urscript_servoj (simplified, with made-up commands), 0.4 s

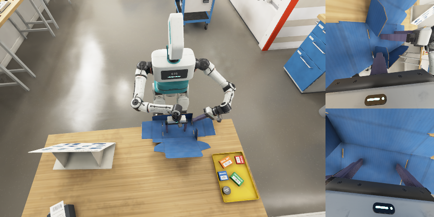R joints 76 12 -73 87 69 -101 70, 490 -18 816, 11 0 -99, 0 -100 0, 128. L joints 36 48 -28 105 102 -84 36, 431 135 852, -3 -76 -65, -2 -65 76, 0. Torso joints 252. Base. Camera 1017 -133 1960, -54 2 -84, 7 100 -2
right: servoj([1.3299, 0.2165, -1.2702, 1.5232, 1.2106, -1.7633, 1.2228])
right: rq_move(0)
left: servoj([0.6363, 0.8439, -0.4849, 1.8312, 1.7875, -1.4588, 0.6359])
left: rq_move(255)
set_torso([0.252])
set_base([0.000, 0.000, 0.0000])

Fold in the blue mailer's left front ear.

right: servoj([1.3125, 0.2212, -1.2824, 1.5230, 1.2037, -1.7452, 1.2089])
left: servoj([0.5886, 0.7990, -0.5423, 1.9752, 1.6832, -1.3608, 0.7632])
left: rq_move(254)
set_base([0.000, 0.000, 0.0002])
